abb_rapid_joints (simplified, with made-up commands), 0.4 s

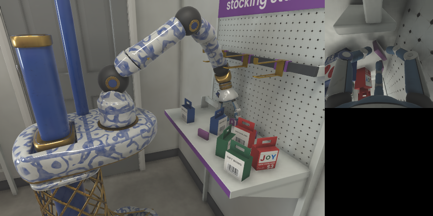R joints 17 50 26 91 -55 48 79, 611 -64 45, 15 -31 -94, 76 -58 31, 40, tips 0 -27 147, 25 14 147, -25 14 146. Torso joints 578. Base. Camera -79 -716 461, 39 84 -38, 90 -43 -2
MoveAbsJ [16.6,49.5,26.4,91.1,-55.3,48.1,79.1], v10, fine, tool0;
g_MoveTo 40.2;
Set_thumb [0.0,-27.3,146.7];
Set_index [24.6,13.9,146.8];
Set_middle [-24.9,14.5,146.4];
Set_torso [578.4];
Set_base [0.0,0.0,0.0];

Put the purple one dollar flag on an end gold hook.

MoveAbsJ [16.2,51.1,25.3,90.6,-56.2,46.8,79.7], v40, fine, tool0;
g_MoveTo 38.6;
Set_thumb [0.0,-26.7,146.5];
Set_index [23.5,13.9,146.8];
Set_middle [-23.9,13.4,146.4];
